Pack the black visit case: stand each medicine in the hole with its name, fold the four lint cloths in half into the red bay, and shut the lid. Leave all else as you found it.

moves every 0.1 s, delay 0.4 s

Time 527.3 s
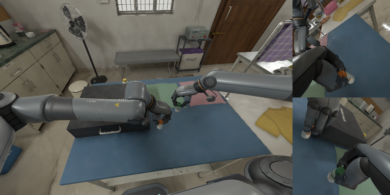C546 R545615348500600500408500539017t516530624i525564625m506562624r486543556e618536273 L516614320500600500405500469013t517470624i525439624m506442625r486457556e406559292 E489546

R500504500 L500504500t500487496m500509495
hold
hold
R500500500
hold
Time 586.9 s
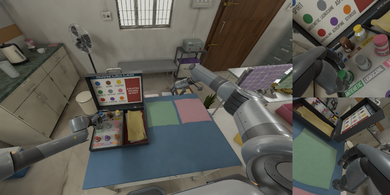C546 R560646402498599514401496513039t517519623i526574624m506574624r487540567e584573311 L414673352500600500504500400033t517478624i526428624m506428625r487460564e381583255 E489546

L501463500
L505459499r500500501
L513467500500505500500
L521481501499510500500
L529492503499513500500e503493513
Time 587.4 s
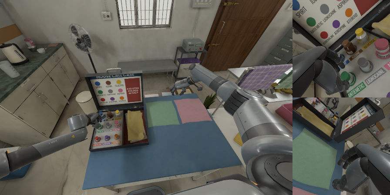C546 R560646401498599514401496513039t517519623i526574624m506574624r487540567e584573311 L414667352500600500504500400033t517478624i526428624m506428625r487460566e380579254 E489546

L535497504500514500500e506498516
L538499503500515500500e507500516
L539499502500516500500
L539499502500516499500
L539499503500516499500
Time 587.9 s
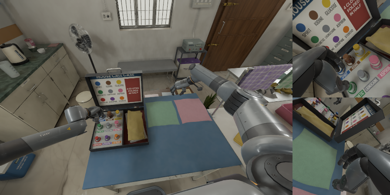C546 R560645402498599514401496513039t517519623i526574624m506574624r487540567e584573311 L423653352500600500491500400033t517478624i526428624m506428625r487460567e378571256 E489546

L538499503500515500500
L538499503500515500500
L538500503500516500500
L539499503500516500500e517494524
L538499503500515499500e519492525
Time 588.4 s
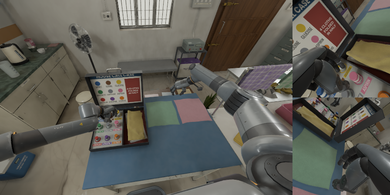C546 R560645402498599514401496513039t517519623i526574624m506574624r487540567e584572311 L445653354500600500462500407033t517478624i526428624m506428625r487460567e383572266 E489546

L538499503500515499500
L538499502500516500500
L538498502500516500500
L538498503500515500500
L538499503500515500500
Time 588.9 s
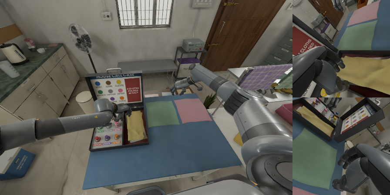C546 R560646402498599514401496513039t517519623i526574624m506574624r487540567e584573311 L466652355500600500436500423033t517478624i526428624m506428625r487460567e392570278 E489546

L539499503500515500500
L537499503500515500500
L529499502501512499500
L518499501501508499500e516501507
L508499500
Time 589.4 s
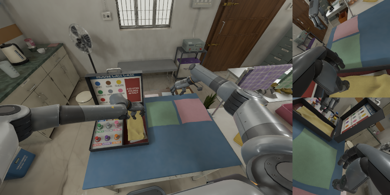C546 R560646402498599514401496513039t517519623i526574624m506574624r487540567e584573311 L488652357500600500416500445033t517478624i526428624m506428625r487460567e406566291 E489546

L502499500
L500500500500500500500
hold
hold
hold
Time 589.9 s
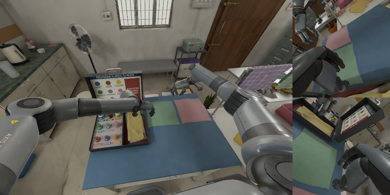C546 R560646401498599514401496513039t517519623i526574624m506574624r487540567e583573311 L501652358500600500408500462033t517478624i526428624m506428625r487460567e418566296 E489546

hold
Re502500500 L499499500e499500500
Le498501500
Re504504499 Le498502500
Re505505499 Le498503500
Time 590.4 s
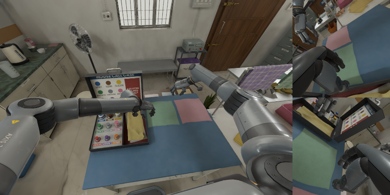C546 R560646401498599514401496513039t517519623i526574624m506574624r487540567e584573311 L501652358500600500408500462033t517478624i526428624m506428625r487460567e418566296 E489546

Re506505498 Le497504500
Re506506498 Le497505500
Re506507498 Le497505500
R500498500e506508498 Le497506500
Re506509498 Le496507500
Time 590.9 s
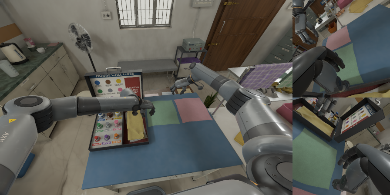C546 R560643402498599514401496513039t517519623i526574624m506574624r487540567e585571311 L501649358500600500408500462033t517478624i526428624m506428625r487460567e417564296 E489546

Re506509498 Le496507500
R500500499e506510498 Le496508500
Re506510498 Le497508500
Re505510499 Le497508500
Re504510499 Le497509499
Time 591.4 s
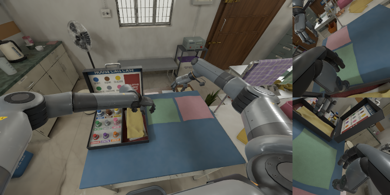C546 R560635402498599514401496513039t517519623i526574624m506574624r487540567e589568310 L501642358500600500408500462033t517478624i526428624m506428625r487460567e415560296 E489546

Re503509499 Le497509500
Re503508500 Le498507500
Re503510499 Le498508500
Re503510499 Le498508499
Re502509500 Le498508500
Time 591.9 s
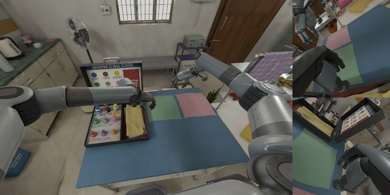C546 R560626401498599514401496513039t517519623i526574624m506574624r487540567e592564308 L501632358500600500408500462033t517478624i526428624m506428625r487460567e413555296 E489546

Re502509500 Le499508499
Re502510500 Le498509499
Re502510500 L499500500e498509499
Re502510499 Le499510499
Re501513500 Le499512499
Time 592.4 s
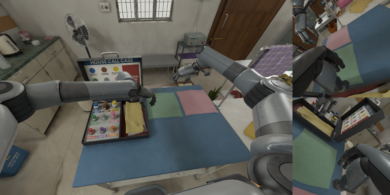C546 R560617401498599514401496513039t517519623i526574624m506574624r487540567e593560308 L501623358500600500408500462033t517478624i526428624m506428625r487460567e412551296 E489546

R500500500e501513500 Le499512499
Re500513500 Le499511499
Re500512500 L500500500e500510499
Re500512501 Le500511499
Re499513501 Le500513499
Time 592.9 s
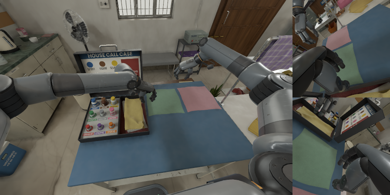C546 R560606401498599514401496513039t517519623i526574624m506574624r487540567e595556308 L501613358500600500408500462033t517478624i526428624m506428625r487460567e410546295 E489546

R500500500e499513501 Le500513499
Re499512501 Le500511499
Re499511501 L500500500e501510500
Re499509501 Le501508500
Re499508501 Le501507500
